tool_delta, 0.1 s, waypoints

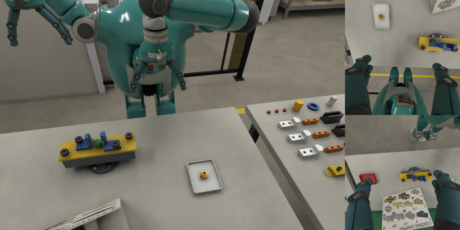R -372 293 597, 0 100 0, 99 0 16, 126, tips 0 -75 146, 12 74 147, -12 74 147. L -36 394 520, 0 100 0, -99 0 -17, 126, tips 0 75 145, 12 -74 147, -12 -74 147. Base. Camera 1548, 1 70 71, 100 -2 0

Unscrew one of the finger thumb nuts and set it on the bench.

R502501499500500500500 L498499498499500500500 B517476516
